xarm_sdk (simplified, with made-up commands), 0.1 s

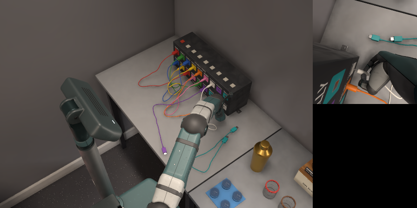R 680 396 42, 44 69 -57, -9 -60 -79, 1, tips 17 34 107, 18 57 108, 7 44 67. Base. Camera -132 -382 1497, 30 54 -78, 83 -55 -6
arm.set_servo_cartesian([680.4, 395.9, 42.3, -125.9, -11.8, -24.3])
arm.set_gripper_position(7)
arm.move_thumb(17.1, 34.3, 106.6)
arm.move_index(18.4, 56.7, 108.1)
arm.move_middle(6.6, 43.6, 66.6)
base.move(0.0, 0.0, 0.0)

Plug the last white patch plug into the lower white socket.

arm.set_servo_cartesian([683.9, 395.4, 42.7, -125.8, -11.8, -24.3])
arm.set_gripper_position(0)
arm.move_thumb(17.2, 37.5, 105.4)
arm.move_index(18.7, 53.6, 106.7)
arm.move_middle(6.6, 44.2, 66.2)
